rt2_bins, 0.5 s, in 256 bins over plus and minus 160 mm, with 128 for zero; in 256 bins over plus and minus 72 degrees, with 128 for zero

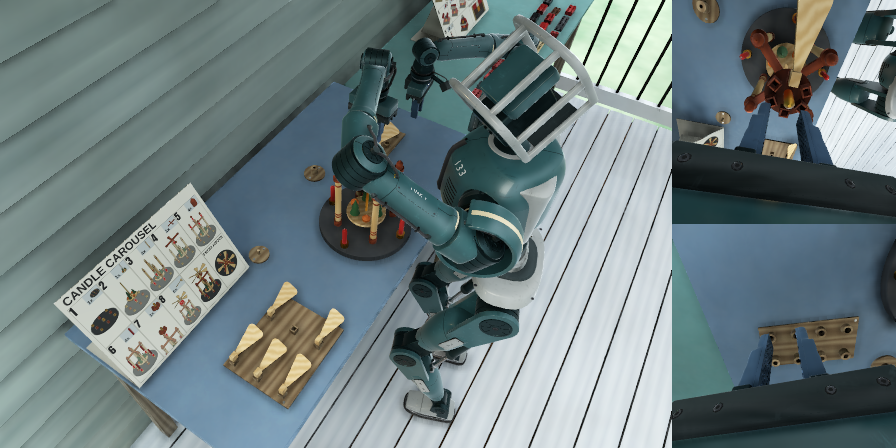R 297 -382 182, 0 0 -100, 15 99 0, 28. L 358 -45 347, 1 4 -100, -97 24 0, 32. Base. Camera 120 934 1249, 20 -59 -78, -95 -32 0

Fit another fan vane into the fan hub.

0 128 128 128 128 128 128 190 158 213 76 128 128 128 181 128 128 128
